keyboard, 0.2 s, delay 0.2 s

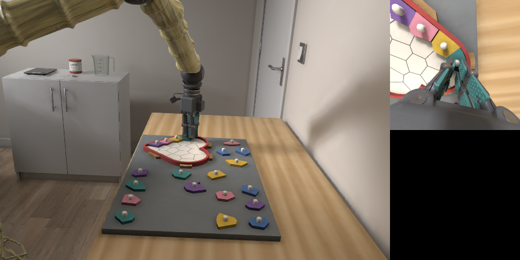R 1 455 1270, 0 100 0, 45 0 89, 12. Base. Camera 1310, 1 33 94, 100 -4 0

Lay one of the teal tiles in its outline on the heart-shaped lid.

> z15
